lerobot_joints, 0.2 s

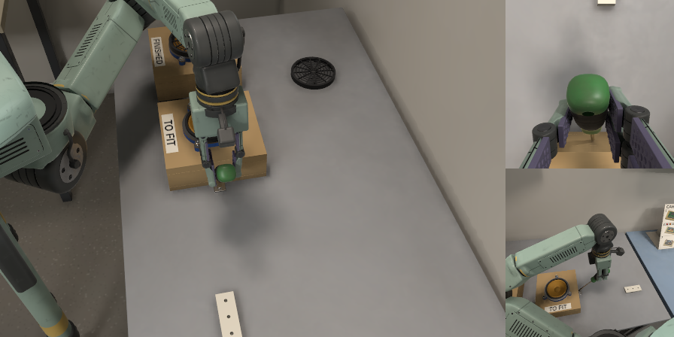R joints -33 104 55 129 55 99 12, 455 -199 168, -6 -11 -99, -89 46 0, 32. Torso joints 619. Base. Camera 124 -688 873, 40 50 -77, 78 -63 0
{"j1.pos": -33.1, "j2.pos": 103.7, "j3.pos": 55.3, "j4.pos": 129.1, "j5.pos": 54.8, "j6.pos": 99.1, "j7.pos": 12.0, "grip.pos": 27, "t1.pos": 618.8, "forward.pos": 0.0, "left.pos": 0.0, "turn_left.pos": 0.0}

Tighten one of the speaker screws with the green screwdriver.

{"j1.pos": -36.3, "j2.pos": 105.8, "j3.pos": 52.5, "j4.pos": 126.5, "j5.pos": 52.3, "j6.pos": 103.8, "j7.pos": 15.7, "grip.pos": 15, "t1.pos": 618.4, "forward.pos": 0.0, "left.pos": 0.1, "turn_left.pos": 0.0}
